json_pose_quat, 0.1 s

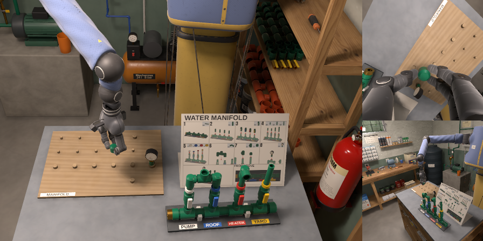R 762 -319 1023, -2 -3 -100, -77 -64 3, 20, tips 0 -21 176, 15 21 178, -15 22 178. Base. Camera 1747 -44 2092, -73 -3 -68, -8 100 5
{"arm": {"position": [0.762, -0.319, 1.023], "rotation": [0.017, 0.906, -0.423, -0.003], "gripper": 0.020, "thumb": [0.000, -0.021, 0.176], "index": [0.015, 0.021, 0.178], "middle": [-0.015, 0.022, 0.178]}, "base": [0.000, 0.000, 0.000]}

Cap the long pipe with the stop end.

{"arm": {"position": [0.760, -0.267, 1.037], "rotation": [0.015, 0.906, -0.423, -0.005], "gripper": 0.004, "thumb": [0.000, -0.016, 0.174], "index": [0.015, 0.016, 0.176], "middle": [-0.015, 0.017, 0.177]}}
